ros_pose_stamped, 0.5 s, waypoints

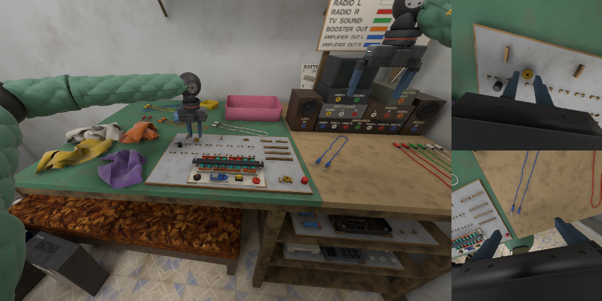R 727 -306 1087, 0 0 -100, 0 -100 0, 110. L 750 283 869, 1 0 -100, 13 -99 0, 31. Base. Camera 148 18 1231, 80 17 -57, 21 -98 0
right_pose: {position: {x: 0.7273, y: -0.3055, z: 1.0872}, orientation: {x: 1.000, y: 0.000, z: -0.001, w: 0.001}}
right_gripper: {position: 0.1100}
left_pose: {position: {x: 0.7500, y: 0.2829, z: 0.8686}, orientation: {x: 0.998, y: 0.064, z: 0.003, w: 0.001}}
left_gripper: {position: 0.0311}
base: {forward: 0.0000, left: 0.0000, turn_left: 0.000}

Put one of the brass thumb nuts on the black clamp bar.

right_pose: {position: {x: 0.7272, y: -0.3056, z: 1.0873}, orientation: {x: 1.000, y: 0.000, z: -0.001, w: 0.000}}
left_pose: {position: {x: 0.7502, y: 0.2813, z: 0.8638}, orientation: {x: 0.998, y: 0.063, z: 0.003, w: 0.001}}
